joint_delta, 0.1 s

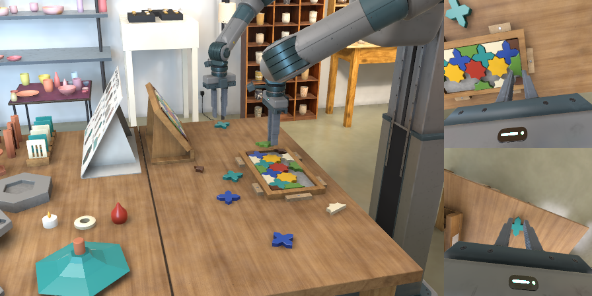R joints 62 67 -105 97 -109 52 -64, 465 -487 48, -1 0 -100, -98 -21 1, 31. L joints 64 -3 -112 100 60 -76 -69, 358 -124 65, 0 0 -100, -1 -100 0, 23. Torso joints 908. Base. Camera 893 1299 683, -22 -89 -40, -97 24 1

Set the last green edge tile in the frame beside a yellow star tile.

R497498500496499497500500 L495499497492495505497477 B500500500
